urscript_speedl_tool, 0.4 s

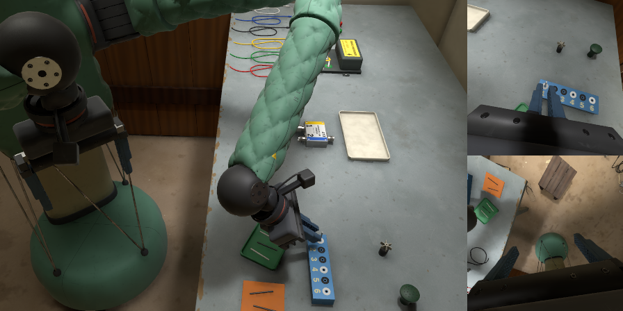R -213 431 382, 0 100 0, -81 0 -58, 110. L 157 660 450, 68 73 9, 6 6 -100, 11. Camera 713, 0 70 71, 100 0 0

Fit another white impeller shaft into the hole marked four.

speedl(in_tool([0.000, -0.001, 0.000, 0.00, 0.00, 0.00]), a=5) # right
rq_move(0) # right
speedl(in_tool([0.001, 0.000, -0.037, -0.02, -0.64, 0.32]), a=5) # left
rq_move(229) # left
